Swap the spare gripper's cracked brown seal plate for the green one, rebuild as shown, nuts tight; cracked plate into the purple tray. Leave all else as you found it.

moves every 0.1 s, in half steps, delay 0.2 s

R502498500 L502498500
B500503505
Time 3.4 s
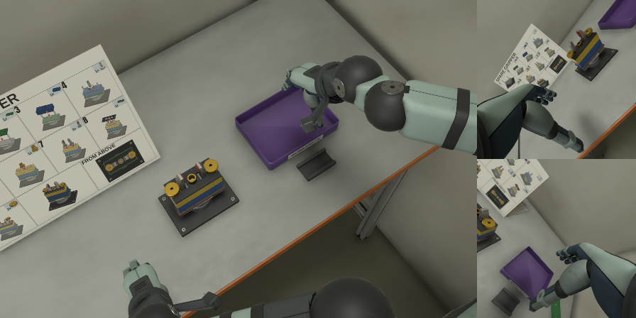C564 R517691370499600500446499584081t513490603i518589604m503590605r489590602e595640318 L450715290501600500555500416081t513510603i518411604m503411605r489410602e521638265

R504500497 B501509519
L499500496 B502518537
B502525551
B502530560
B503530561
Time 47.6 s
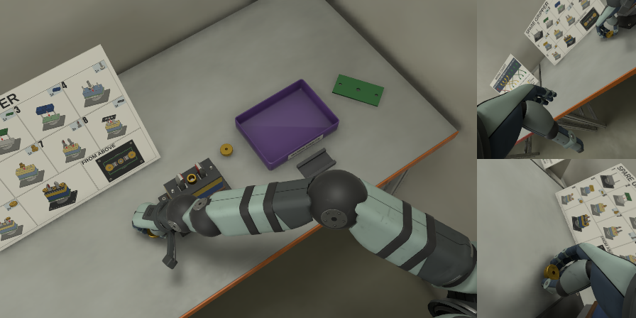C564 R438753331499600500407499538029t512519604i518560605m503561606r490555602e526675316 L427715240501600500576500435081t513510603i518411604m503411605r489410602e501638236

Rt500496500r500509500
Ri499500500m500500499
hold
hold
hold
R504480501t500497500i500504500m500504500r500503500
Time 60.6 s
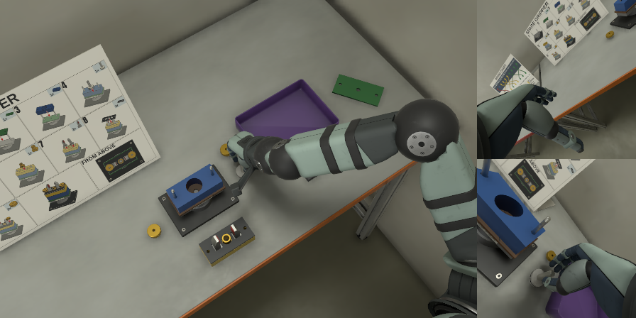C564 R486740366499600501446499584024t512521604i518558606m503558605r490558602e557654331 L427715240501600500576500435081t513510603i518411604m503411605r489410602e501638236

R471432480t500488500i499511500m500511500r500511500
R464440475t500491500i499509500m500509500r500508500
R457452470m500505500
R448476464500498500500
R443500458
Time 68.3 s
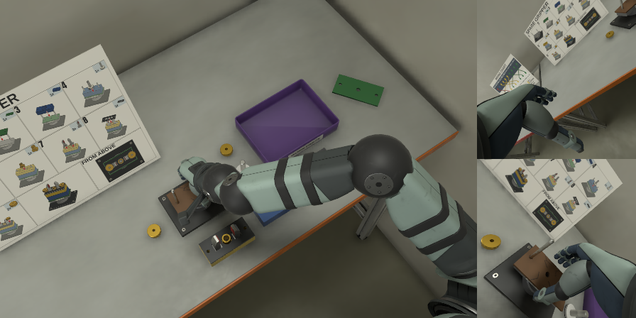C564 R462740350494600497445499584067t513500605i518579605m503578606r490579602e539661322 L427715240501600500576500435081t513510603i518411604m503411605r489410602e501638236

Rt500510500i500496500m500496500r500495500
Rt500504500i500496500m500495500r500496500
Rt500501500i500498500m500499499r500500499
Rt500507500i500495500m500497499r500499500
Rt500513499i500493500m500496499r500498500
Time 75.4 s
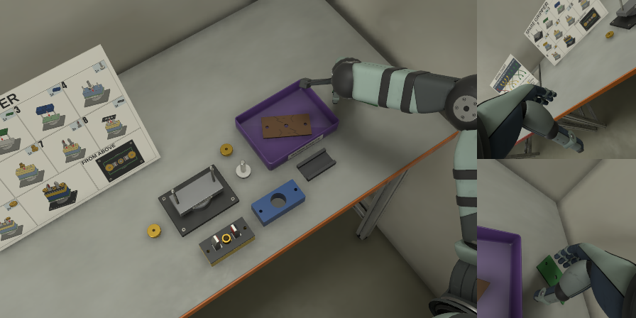C564 R549742417500600501530499595066t513500605i518579605m503579606r489579602e581662348 L427715240501600500576500435081t513510603i518411604m503411605r489410602e501638236

R531532515500510500500
R513518504
hold
R499498496
hold
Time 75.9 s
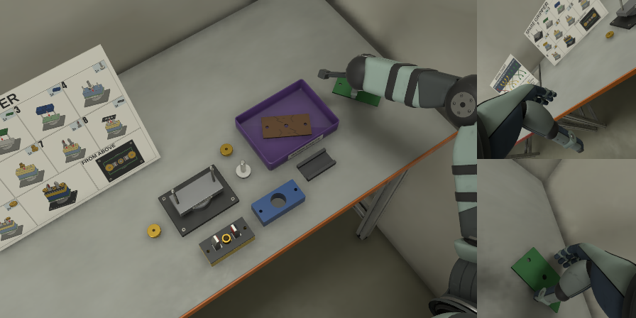C564 R558749422500600501539499592066t513500605i518579605m503579606r489579602e583666351 L427715241501600500576500435081t513510603i518411604m503411605r489410602e501638236

hold
R502508498
R503518495500502500500
R503520495
R502518498
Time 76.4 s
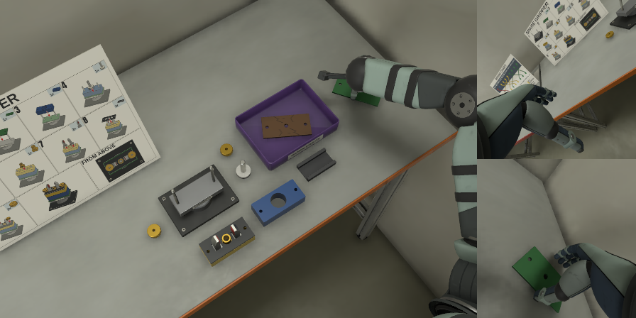C564 R558751421500600501539499592066t513500605i518579605m503579606r489579602e583667351 L427715240501600500576500435081t513510603i518411604m503411605r489410602e501638236

hold
hold
hold
Rt500504500i500495501m500497500r500497500
Rt500505500i500493501m500495500r500495500
Rt500505500i500494500r500495500
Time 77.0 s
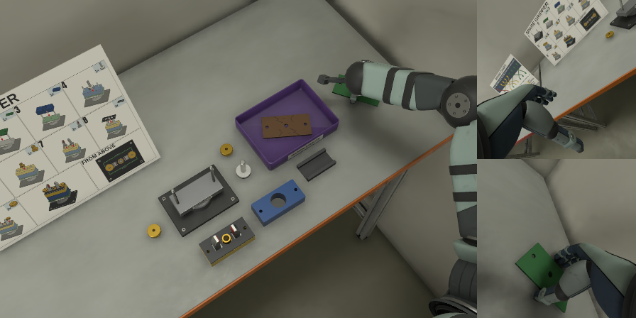C564 R559754421500600501540499592064t513501605i518578605m503578606r489578602e582669352 L427715240501600500576500435081t513510603i518411604m503411605r489410602e501638236

Rt500504500m500495500r500496500
Rt500505500i500499500m500499500r500495500
Rt500506500
R504498489500504500500t500507500i500497500m500498499
R514500473500508500500r500498500
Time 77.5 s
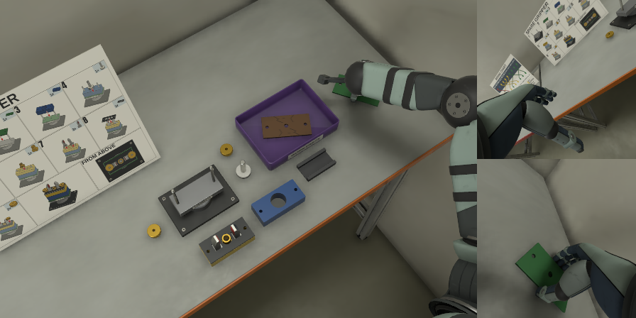C564 R559754421500600501540499592055t513506604i518573606m503574606r489570602e582669352 L427715240501600500576500435081t513510603i518411604m503411605r489410602e501638236

R523500456500514500500t500505500i500496500r500498500
R531498440500522500500i500496500m500497500r500498500
R536500432500526498500
R536500432498526498500t500506500i500496500r500498500
R536500432498526500500
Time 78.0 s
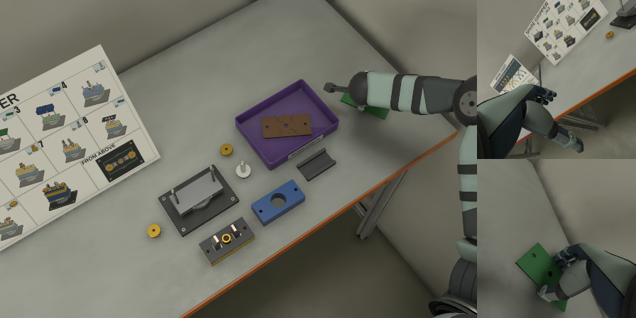C564 R565754409501600501554499584053t513507605i518572605m503572605r489569602e587665350 L427715240501600500576500435081t513510603i518411604m503411605r489410602e501638236

R536500432500524500500
R536500432500524500500e506482487
R536500432500526500500e493472479
R538500431498526498500e491472479
R538500431498524498500e497478482
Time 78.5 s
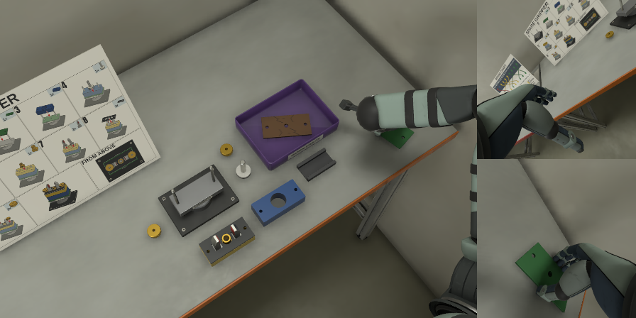C564 R575754391500600501572499569053t513507605i518572605m503572605r489568602e590659346 L427715240501600500576500435081t513510603i518411604m503411605r489410602e501638236

R533500440500522500500e493478483
R527500451500520500500e492482485
R517500467500512498500
R508500485
R503500495498502500500
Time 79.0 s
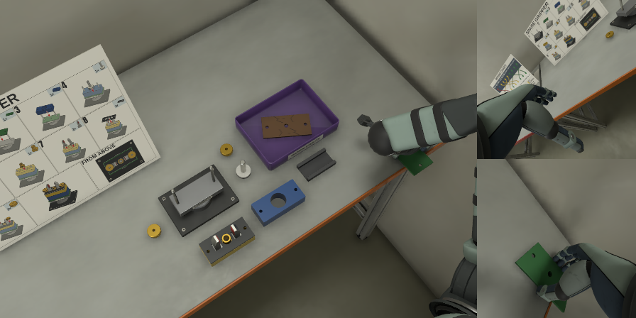C564 R582754377501600501584499555052t513507605i518572605m503572605r489568602e589654342 L427715240501600500576500435081t513510603i518411604m503411605r489410602e501638236

hold
hold
hold
R503500493500498500500t499505500m500499500
R506500489t499504500
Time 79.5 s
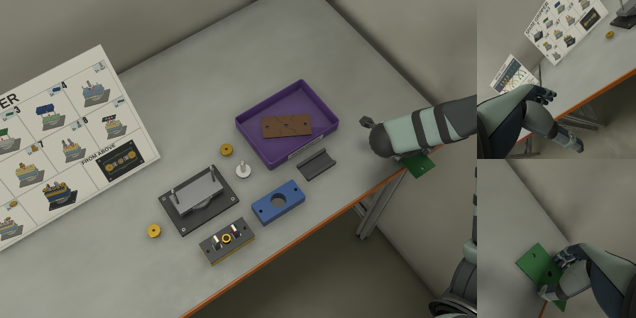C564 R583754377501600500584499554052t513507605i518572605m503572605r489567602e590654342 L427715240501600500576500435081t513510603i518411604m503411605r489410602e501638236

R508500487i499498500
R508500487500498500500t500503500
R507496491
R503492495t500502500
R508492489503500504500t500501500i501500500m500501500
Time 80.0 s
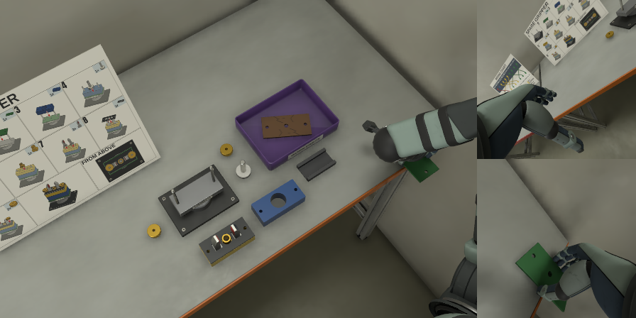C564 R584754374501600500583499555051t512508605i517571605m503572605r489567602e591653341 L427715240501600500576500435081t513510603i518411604m503411605r489410602e501638236

R515496479507500505500t500498500i500502500r500501500
R520498473507500507500t500494500i500506500m500505500r500508500
R520496475507500507500t500491500i500508500m500508500r500513500
R512496484t500492500i500507500r500511500
hold
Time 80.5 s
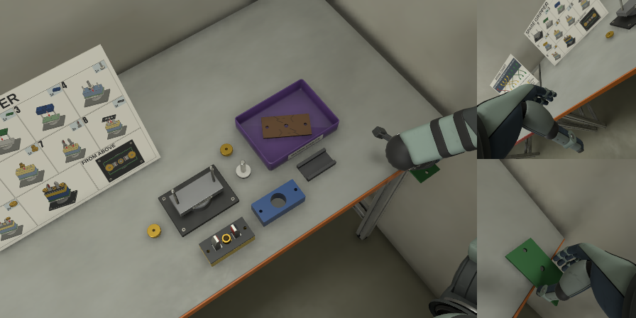C564 R588753369496600505583500555060t512504605i517576605m503576605r489574602e598651338 L427715240501600500576500435081t513510603i518411604m503411605r489410602e501638236

Ri500502500
R500500500t500499500
hold
hold
hold
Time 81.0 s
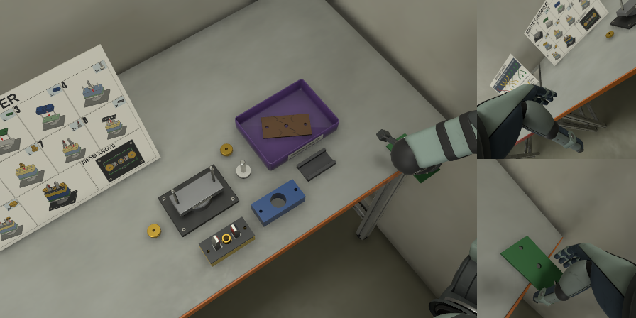C564 R588753369496600505583500555069t512499605i517580605m503580605r489580602e598651338 L427715241501600500576500435081t513510603i518411604m503411605r489410602e501638236

hold
R502504498500498500500
R502508498
R502510498
R500510498
R500506498
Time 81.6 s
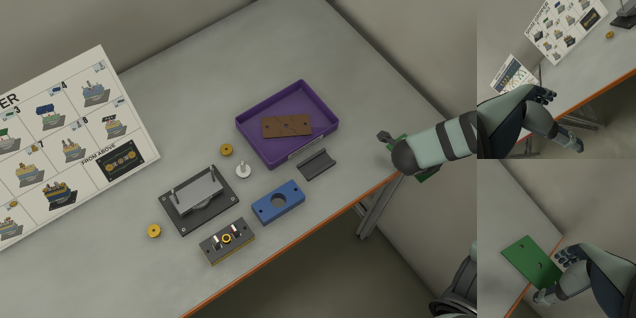C564 R588754369496600505583500556069t512499605i517580605m503580605r489580602e598652339 L427715240501600500576500435081t513510603i518411604m503411605r489410602e501638236

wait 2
Rt500501500i500499500m500498500r500499500
Rt500504500i500495500m500495500r500495500
Rt500508500i500492500m500491500r500492500
Rt500510500i500490500m500495500r500490500
Rt500504500i500496500m500495500r500496500
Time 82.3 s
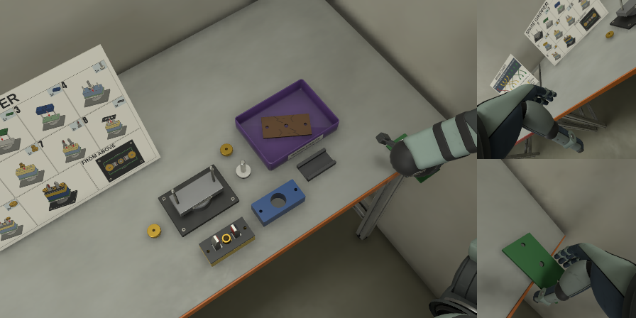C564 R588755369496600505583500556063t512501605i517577605m503576605r489577602e597653340 L427715240501600500576500435081t513510603i518411604m503411605r489410602e501638236

Rt500500499i500501500m500499500r500501500
Rt500507500i500498500m500498500r500499500
Rt500514500i500494500m500498500
Rt501517500i500491500m500496500
Rt500515499r500498500
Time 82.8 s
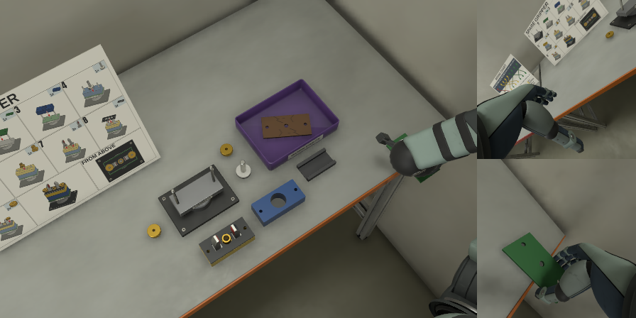C564 R588755369496600505583500556055t513505604i517573605m503572605r489572602e597653340 L427715240501600500576500435081t513510603i518411604m503411605r489410602e501638236

Rt500516498i500490499m500493499
hold
Rt500516499
Rm501495499
R500488498
R500476500
R495464509
R486458514502498500500
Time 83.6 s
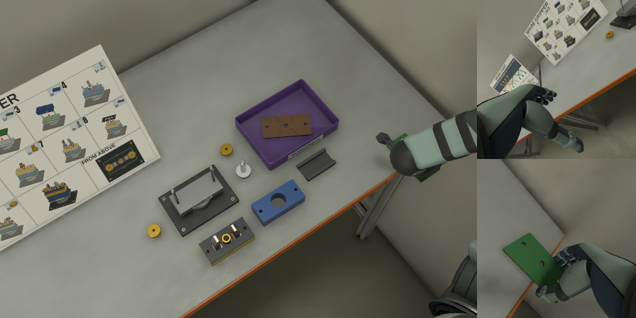C564 R588754369496600505583500556053t513506605i518571605m504572605r489572602e598651338 L427715241501600500576500435081t513510603i518411604m503411605r489410602e501638236

R462454506502488500500
R439452496500476500500
R413458488500466500500e468478477
R392464483500458500500
R384470484500454500500
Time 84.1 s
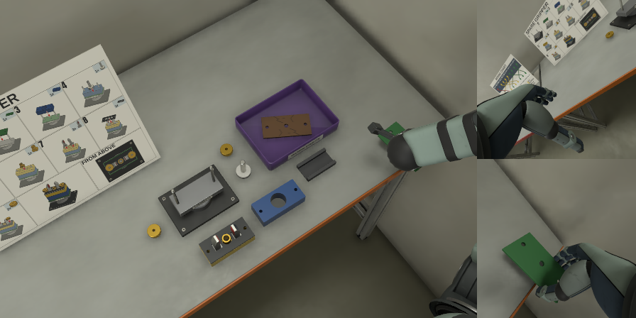C564 R578742370496600505575500566053t513506605i518571605m504572605r489572602e594644331 L427715241501600500576500435081t513510603i518411604m503411605r489410602e501638236

R380470485500452502500
R382470482500452502500
R382468482500452502500
R384468484500454500500
R382468484500454500500
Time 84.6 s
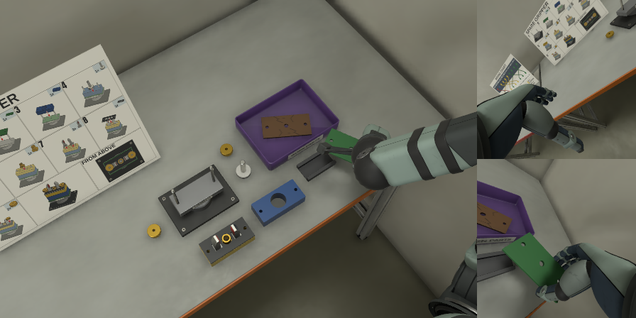C564 R545734366494600503539499592053t513506605i518571605m504572605r489572602e581640324 L427715240501600500576500435081t513510603i518411604m503411605r489410602e501638236

R382470484500454502500
R382470484498452502500
R382468484498452502500
R384468484500454502500
R384468484500454502500
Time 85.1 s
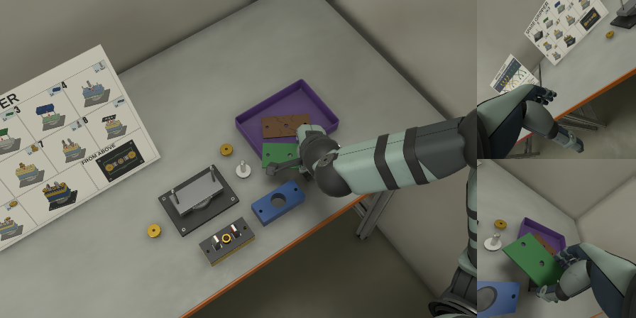C564 R512725361494600500495500600053t513506605i518571605m504572605r489572602e569640320 L427715240501600500576500435081t513510603i518411604m503411605r489410602e501638236

R384470484500454502500
R388472485500454502500
R399480488500458502500
R430504491500470502500
R459524494500482502500
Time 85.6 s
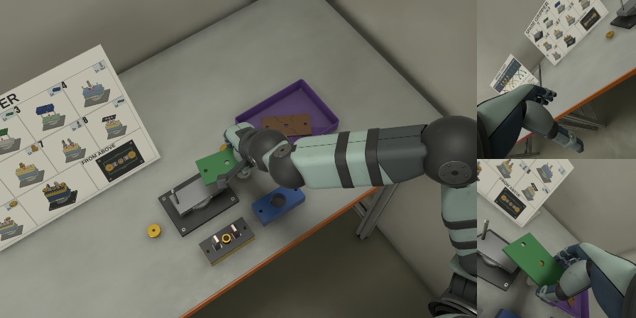C564 R480718357494600497453500589053t513506605i518571605m504572605r489572602e556645319 L427715240501600500576500435081t513510603i518411604m503411605r489410602e501638236

R483524497
R498514498
R504506499500500502500i500492500m499495500r501498500
hold
hold
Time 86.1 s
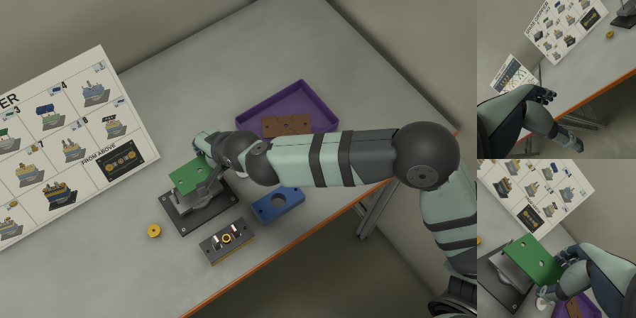C564 R471722356494600497444499583053t513506605i518571605m504572605r489572602e552648320 L427715240501600500576500435081t513510603i518411604m503411605r489410602e501638236

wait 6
R504498499
hold
hold
hold
R495500493
R486502488
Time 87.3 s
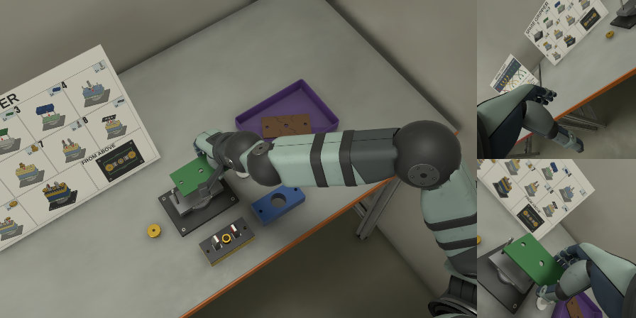C564 R472722356493600497444499583053t513506605i518572605m503572605r490572602e552648320 L427715240501600500576500435081t513510603i518411604m503411605r489410602e501638236

R480504487
R482504487
R491506491
R499506496
R502508500
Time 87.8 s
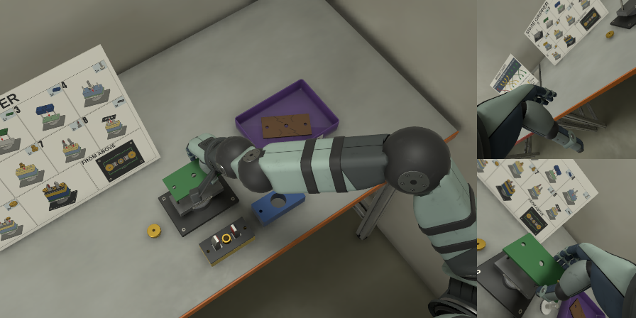C564 R467723353494600497443499582053t513506605i518572605m503572605r490572602e548650318 L426715240501600500576500435081t513510603i518411604m503411605r489410602e501638236

R504512499498500502500
R504514499
R502512500
R502508500
Rt499516499i500490500m501494499r500498500
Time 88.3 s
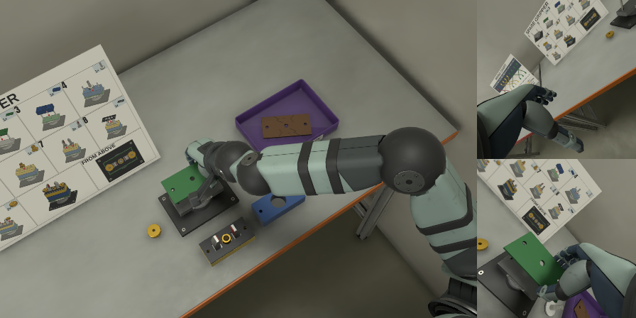C564 R467726353492600496444499583053t513506605i518572605m503572605r490572602e548651320 L427715240501600500576500435081t513510603i518411604m503411605r489410602e501638236

hold
hold
hold
R502498500
R500498502
R500498500
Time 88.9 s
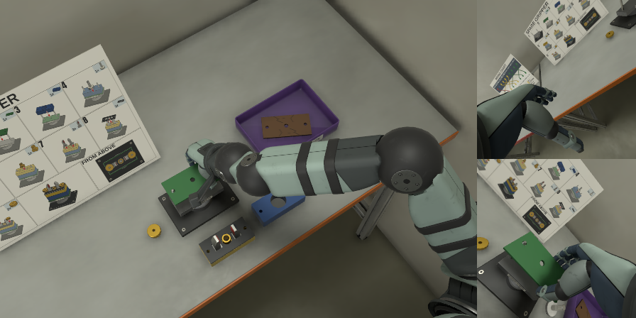C564 R467727353493600496444499583053t513506605i518572606m503572605r490572602e548651320 L427715240501600500576500435081t513510603i518411604m503411605r489410602e501638236

R501498496
R503498495
R505498495
R508498497
R508500499
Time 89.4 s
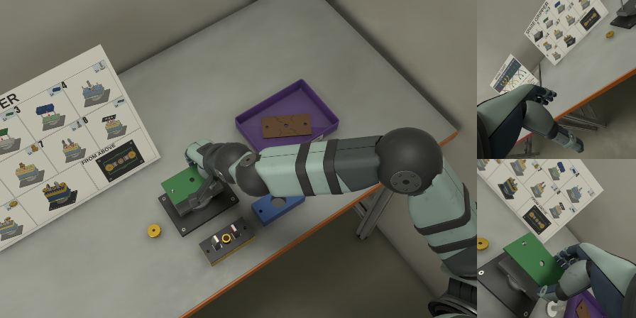C564 R467727353493600496444499583053t512506605i518572606m503572605r490572602e548651319 L427715240501600500576500435081t513510603i518411604m503411605r489410602e501638236

R506500501
R505498503
R502498502
R502498500
R502500498
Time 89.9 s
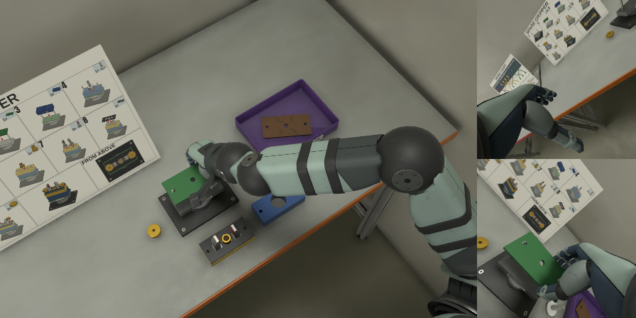C564 R467727353493600496444499583053t513506605i518572606m504572605r490572603e548651320 L427715240501600500576500435081t513510603i518411604m503411605r489410602e501638236

hold
hold
hold
R502498502
R500500502
R500500500
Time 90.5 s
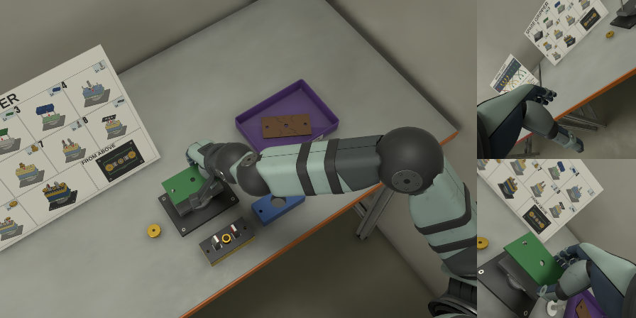C564 R467727353493600496444499583053t513506605i518572606m504572605r490572603e548651320 L427715240501600500576500435081t513510603i518411604m503411605r489410602e501638236

R499500496
R503498493t501516498i499491499r499498500
R505498495
R508498497
R508498501
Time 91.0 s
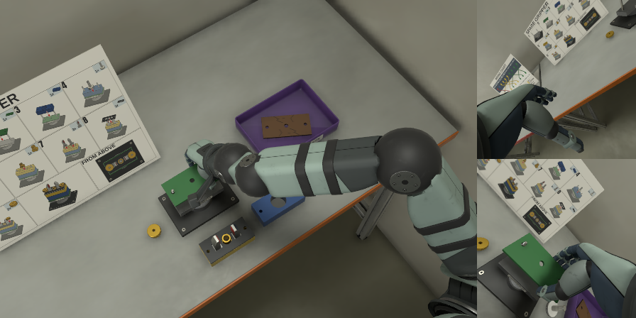C564 R467727353493600496444499583053t513506605i517572606m503572605r489572603e547651319 L427715240501600500576500435081t513510603i518411604m503411605r489410602e501638236

R507496503
R505496503
R502498502
R502498500
R502498498
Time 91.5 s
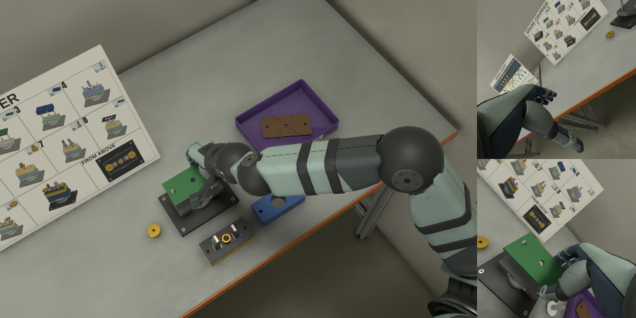C564 R467727353493600496443499582053t513506604i517572605m503572605r489572603e548651320 L427715240501600500576500435081t513510603i518411604m503411605r489410602e501638236

hold
hold
R502510500t499516499
R502526500
R504540499
R504546499e484524517
